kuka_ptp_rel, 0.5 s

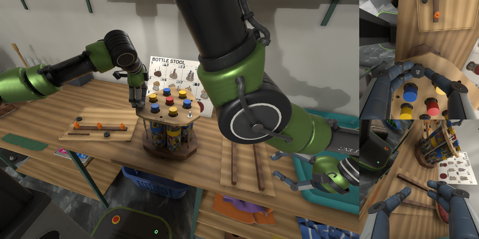R joints 78 22 57 0 -106 -121, 232 -566 178, 41 74 -54, 63 19 75, 32, tips 0 -25 145, 12 24 147, -12 24 147. L joints -53 -3 108 -32 -82 -126, 364 -65 237, -1 0 -100, 100 6 -1, 18, tips 0 17 143, 12 -19 146, -12 -17 145. Torso joints 844. Base. Camera -124 -343 604, 74 18 -64, 24 -97 0

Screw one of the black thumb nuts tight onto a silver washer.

R: PTP_REL {A1 -0.07, A2 0.07, A3 -0.15, A4 0.00, A5 0.06, A6 0.08}
R: GRIP(31.4)
L: PTP_REL {A1 4.02, A2 -2.11, A3 2.07, A4 15.14, A5 9.29, A6 -25.06}
L: GRIP(18.0)
L: SET_thumb({thumb_x 0.0, thumb_y 28.1, thumb_z 13.8})
L: SET_index({index_x 0.0, index_y -27.6, index_z 11.2})
L: SET_middle({middle_x 0.0, middle_y -22.2, middle_z 9.2})
